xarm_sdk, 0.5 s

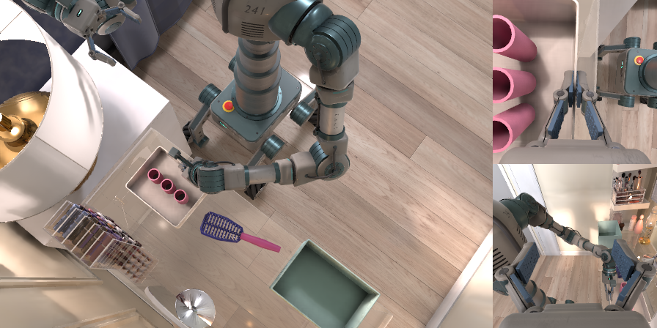R 339 -95 518, -20 98 -7, 98 19 -10, 96. L 419 67 37, 3 -56 -83, -100 -5 0, 2. Camera 547 429 1531, -17 -15 -98, -65 76 0
right.set_servo_cartesian([339.0, -94.9, 517.7, -124.0, -82.8, 45.4])
right.set_gripper_position(850)
left.set_servo_cartesian([419.5, 66.9, 37.0, 179.9, -33.9, -87.3])
left.set_gripper_position(20)

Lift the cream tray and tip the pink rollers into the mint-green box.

right.set_servo_cartesian([339.0, -94.7, 517.7, -124.5, -82.8, 45.8])
left.set_servo_cartesian([418.8, 85.0, 107.5, 180.0, -34.0, -82.5])
left.set_gripper_position(3)
